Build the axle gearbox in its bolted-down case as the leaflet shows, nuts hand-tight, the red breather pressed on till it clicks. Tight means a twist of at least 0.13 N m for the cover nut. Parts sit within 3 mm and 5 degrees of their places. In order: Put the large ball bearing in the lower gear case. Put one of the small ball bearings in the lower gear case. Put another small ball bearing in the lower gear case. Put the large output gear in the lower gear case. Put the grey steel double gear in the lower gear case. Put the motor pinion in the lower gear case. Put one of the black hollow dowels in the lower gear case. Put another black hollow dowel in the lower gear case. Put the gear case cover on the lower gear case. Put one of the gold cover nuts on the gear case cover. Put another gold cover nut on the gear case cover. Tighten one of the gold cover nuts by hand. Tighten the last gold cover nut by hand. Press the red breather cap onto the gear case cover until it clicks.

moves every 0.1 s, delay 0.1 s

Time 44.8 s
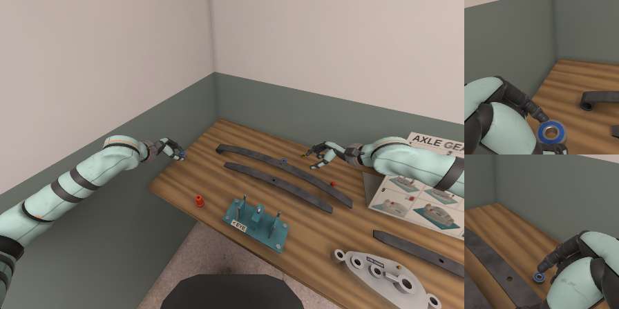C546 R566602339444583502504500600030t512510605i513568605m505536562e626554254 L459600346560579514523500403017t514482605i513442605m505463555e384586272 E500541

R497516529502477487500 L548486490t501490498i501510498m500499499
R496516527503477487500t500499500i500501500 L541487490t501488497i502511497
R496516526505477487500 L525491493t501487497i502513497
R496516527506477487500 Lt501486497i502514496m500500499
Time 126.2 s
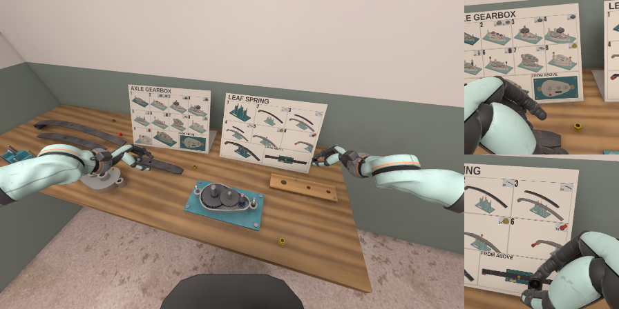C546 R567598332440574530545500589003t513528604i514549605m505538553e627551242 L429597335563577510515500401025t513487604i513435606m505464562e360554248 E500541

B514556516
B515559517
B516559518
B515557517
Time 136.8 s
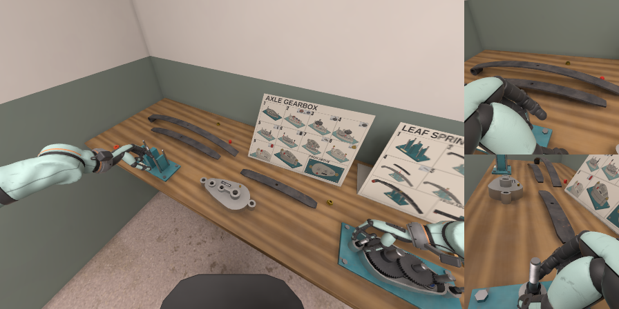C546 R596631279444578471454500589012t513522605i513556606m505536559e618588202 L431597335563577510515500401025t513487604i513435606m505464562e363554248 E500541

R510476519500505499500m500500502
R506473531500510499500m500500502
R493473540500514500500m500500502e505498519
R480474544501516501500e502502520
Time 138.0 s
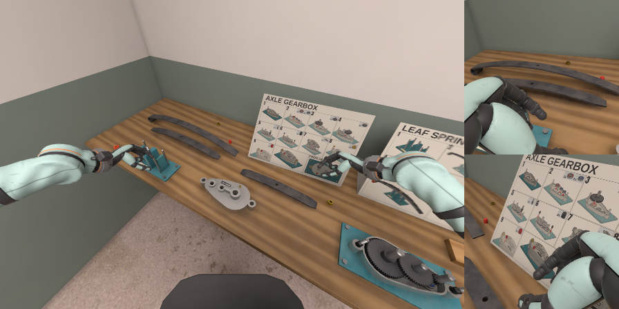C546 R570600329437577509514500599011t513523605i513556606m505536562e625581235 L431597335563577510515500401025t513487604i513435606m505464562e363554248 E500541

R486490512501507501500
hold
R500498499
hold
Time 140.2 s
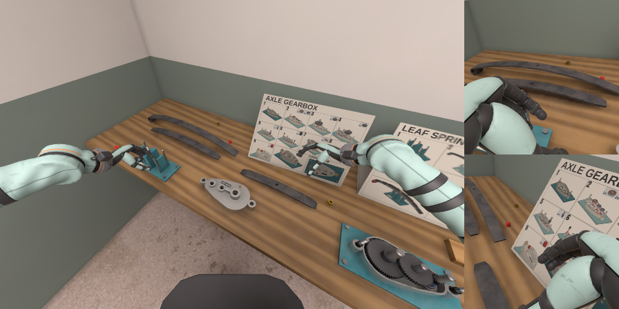C546 R557601332444582491484500599062t513502606i518575606m503577605e621581250 L431597335563577510515500401025t513487604i513435606m505464562e363554248 E500541

R476506498502474494500t500505499i500489500m500488500
R476506498503474494500t500509500i500489500m500488500
R476506498503474494500t500511500i500495500m500493500
R476505498504474495500t500510500i500494500m500495500
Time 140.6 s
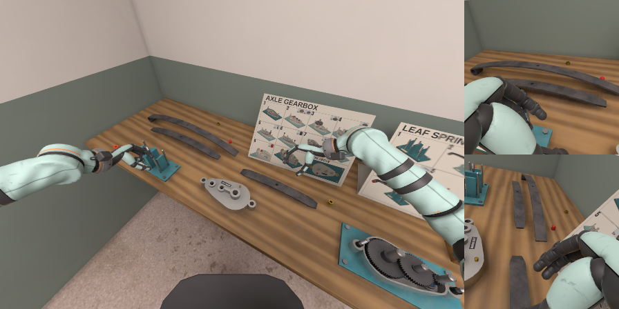C546 R547604331459588474446500584040t513511605i518563606m503563605e614583262 L431597334563577510515500401025t513487604i513435606m505464562e363554248 E500541

R476505498504474495500t500499500i500498500m500499500
R476506498505474495500t500502499i500494499m500497499
R476506497505474496500t500502500i500499500m500498500
R476506496505474497500t500505500
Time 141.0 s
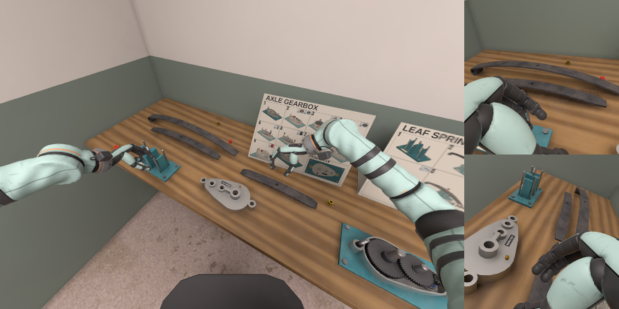C547 R537608330478592467417500556032t513515604i518559605m504560605e605583273 L431597334563577510515500401025t513487604i513435606m505464562e363553248 E500541

R476506497506475497500t500502500i500499500m500500501
R477506497507475498500t500506499i500496499m500498500e472504520
R477506496507474498500t500502500i500501500m500499500e471504518
R476506496506474499500i500502500m500500499
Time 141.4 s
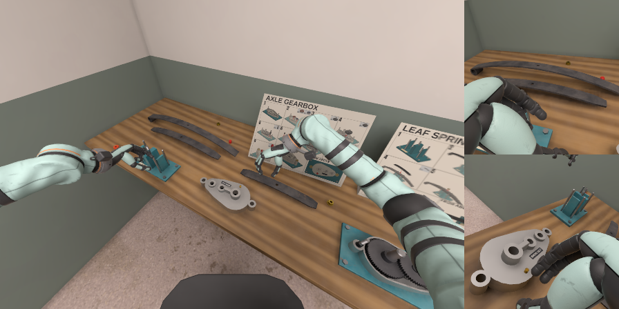C547 R527611330494595471402500519026t513520604i518557605m504559605e594585282 L431597334563577510515500401025t513487604i513435606m505464562e363553248 E500541

R477506496506475499500m500501500
R477506496507475500500
R478506496507474501500
R478506496507474502500
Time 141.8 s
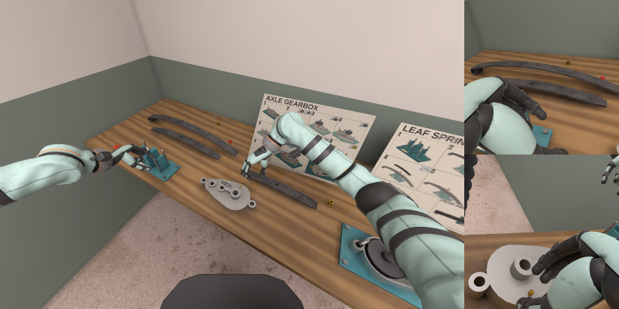C547 R516615329504598480402500479028t513519605i518560605m504560605e581584290 L431597334563577510515500401025t513487604i513435606m505464562e363554247 E500541

R477506496506475502500
R478507495506474503500
R479507496506474503500
R478506496506475504500
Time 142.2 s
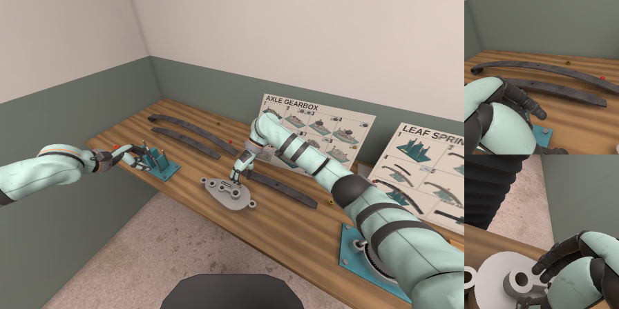C547 R506619328506599491418500442028t513519605i518560605m504560605e568583294 L431597334563577510515500401025t513487604i513435606m505464562e363553247 E500541

R478506496505475505500
R479507496505474505500
R481506496504476504500
R489502497502486503500
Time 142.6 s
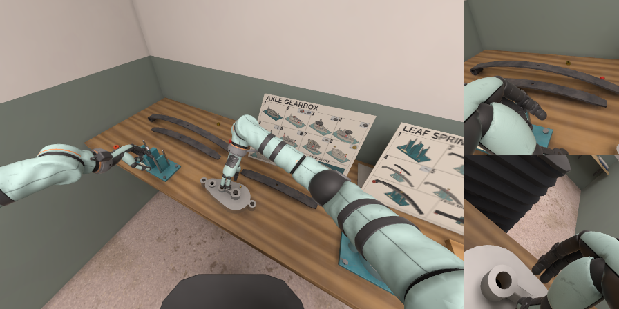C547 R497622328501600499446500416028t513519605i518560605m504560605e555582296 L431597334563577510515500401025t513487604i513435606m505464562e363554247 E500541

R497499498501495501500
hold
hold
hold
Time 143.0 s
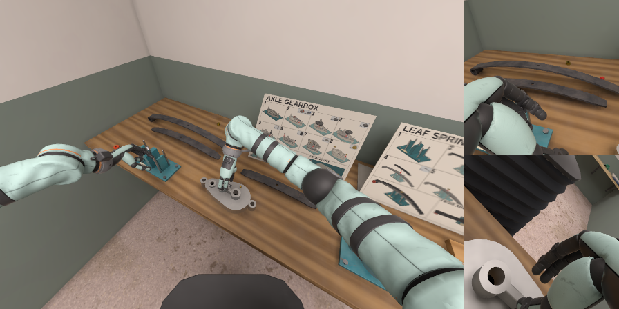C547 R495622328500600500450500413028t513519605i518560605m504560605e553581296 L431597334563577510515500401025t513487604i513435606m505464562e363554248 E500541

hold
R501498499
R502498499
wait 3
R501512499
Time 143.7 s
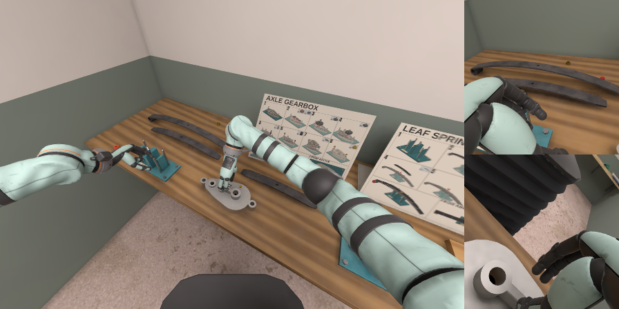C547 R496622328500600500450500413028t513519605i518560605m504560605e553581296 L431597334563577510515500401025t513487604i513435606m505464562e363554247 E500541

R500524498501500501500
R500525498
R501519498
R501509499
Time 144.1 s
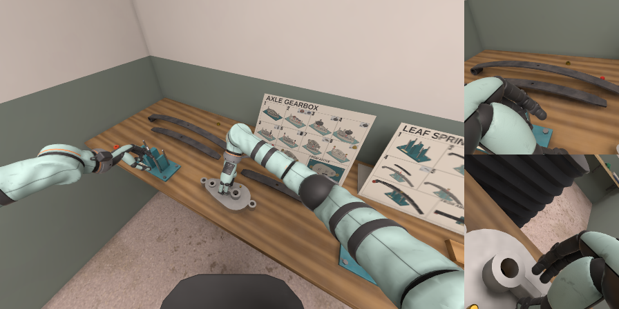C547 R496632327499600500450500413028t513519605i518560605m504560605e551586294 L431597334563577510515500401025t513487604i513435606m505464562e363554247 E500541

R501502499
hold
hold
Rt500503500i500498500m500497500
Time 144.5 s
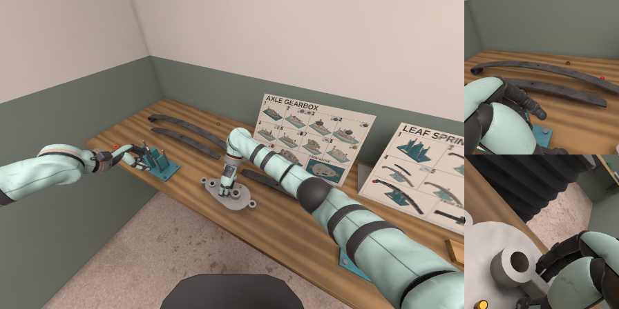C547 R496634328500600500450500413028t513519605i518560605m504560605e551587293 L431597334563577510515500401025t513487604i513435606m505464562e363554247 E500541

Rt500506500i500496500m500495500
Ri500496500m500495500
Rt500505500i500496500m500495500
Rt500504500i500496500m500495500
Rt499504500i500496500m500495500
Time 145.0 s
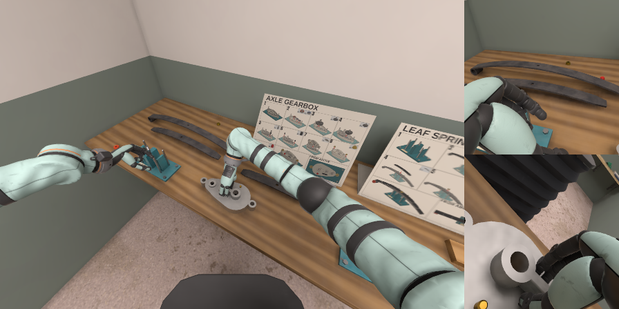C547 R496634328500600500450500413017t513525605i518555605m504554605e551587293 L431597334563577510515500401025t513487604i513435606m505464562e363554247 E500541

Rt499505500i500496500m500495500
Rt500505500i500495500m500499500
Rt500503500i500495500
Ri500499500m500498499
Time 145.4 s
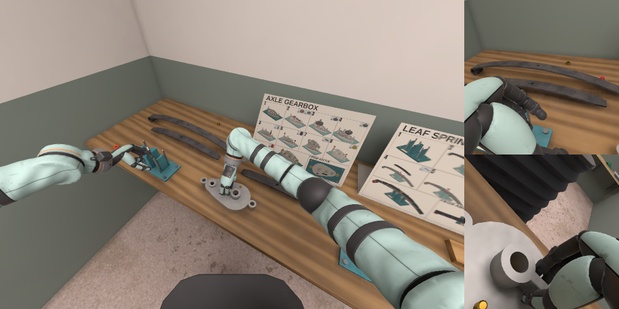C547 R496634328500600500450500413010t513529605i518551606m503551606e551587293 L431597334563577510515500401025t513487604i513435606m505464562e363554248 E500541

Rt501515494i499492496m500493497
Rt503528487i499483492m500489495
Rt505535479i499477488m501486493
Rt505534480i499478489
Rm501486493
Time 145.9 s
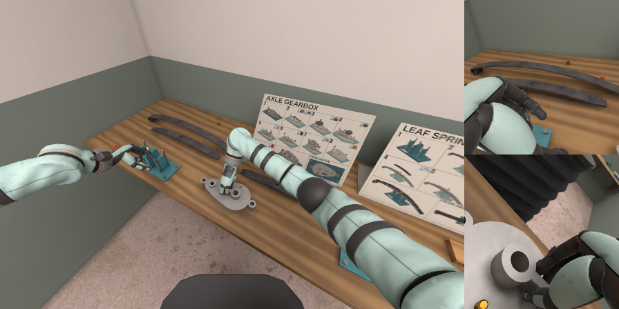C547 R496634328500600500450500413006t513531604i517549605m505550605e551587293 L431597334563577510515500401025t513487604i513435606m505464562e363554247 E500541

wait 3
R501497498
R501496498
R501494499
R501491499
